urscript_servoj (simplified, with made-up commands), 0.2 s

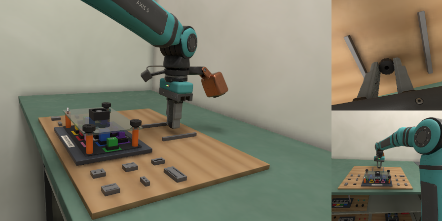R joints -40 14 95 0 71 26, 618 463 43, 0 0 -100, -24 97 0, 24. Camera 411 -262 256, 24 94 -23, 97 -23 5
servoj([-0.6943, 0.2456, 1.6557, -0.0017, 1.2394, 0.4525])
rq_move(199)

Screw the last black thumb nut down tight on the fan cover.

servoj([-0.7246, 0.1985, 1.6692, -0.0024, 1.2654, 0.1427])
rq_move(222)
